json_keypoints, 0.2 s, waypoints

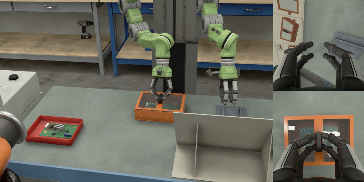R 473 1 88, 39 0 -92, 0 -100 0, 9, tips 18 -11 146, 18 14 146, -18 13 146, -18 -12 145. L 549 302 140, 36 8 -93, -91 -18 -37, 27, tips 18 21 146, 18 -21 147, -18 -21 147, -18 21 146. Base. Camera 1821 212 917, -84 -20 -50, -21 98 -5
{"right": {"points": [426.1, 0.8, 198.1, 473.4, 15.2, 87.8, 473.5, -13.8, 87.9], "thumb": [18.2, -11.3, 145.7], "index": [18.4, 13.6, 146.1], "middle": [-18.4, 13.4, 145.6], "ring": [-18.4, -11.6, 145.4]}, "left": {"points": [505.5, 292.2, 250.9, 528.0, 297.8, 130.8, 570.6, 306.2, 148.3], "thumb": [18.3, 21.3, 146.2], "index": [18.4, -21.5, 146.6], "middle": [-18.4, -21.5, 146.5], "ring": [-18.4, 21.3, 146.4]}, "base": [0.0, 0.0, 0.000]}

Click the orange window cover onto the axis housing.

{"right": {"points": [426.3, 1.3, 201.3, 473.7, 11.6, 91.1, 473.8, -8.4, 91.1], "thumb": [18.2, 17.7, 127.7], "index": [18.4, -29.3, 116.1], "middle": [-18.4, -27.5, 117.8], "ring": [-18.4, 27.5, 117.5]}, "left": {"points": [505.4, 292.2, 251.2, 527.9, 297.8, 131.1, 570.5, 306.2, 148.6], "thumb": [18.4, 20.7, 145.8], "index": [18.4, -21.4, 146.7], "middle": [-18.4, -21.8, 146.6], "ring": [-18.4, 21.6, 146.5]}, "base": [0.0, 0.1, 0.000]}
